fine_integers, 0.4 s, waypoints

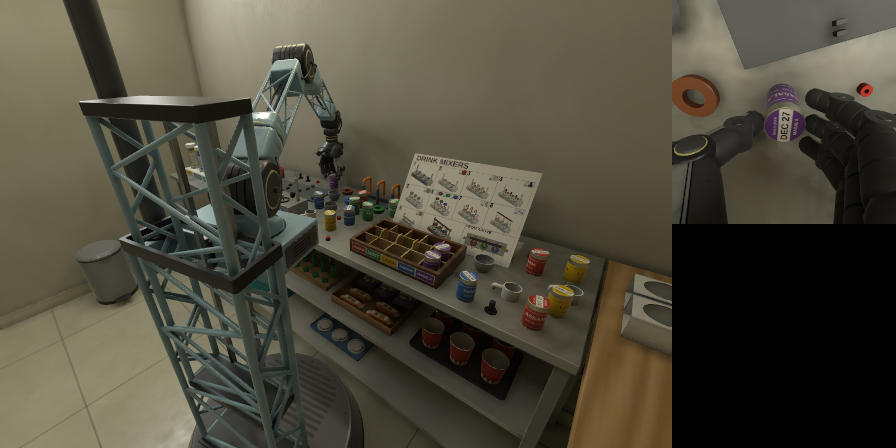R 890 225 874, 9 3 -100, 40 91 6, 43, tips 0 -34 176, 30 31 178, 0 32 179, -30 30 178. Base. Camera -435 -510 1367, 78 43 -46, 47 -88 -3
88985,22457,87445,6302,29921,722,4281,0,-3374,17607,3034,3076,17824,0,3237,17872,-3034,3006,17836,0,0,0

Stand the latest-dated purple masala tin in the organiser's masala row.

88985,22454,87452,6425,29873,731,2683,0,-2565,17448,3034,2625,17823,0,2763,17733,-3034,2521,17733,0,-1,-5
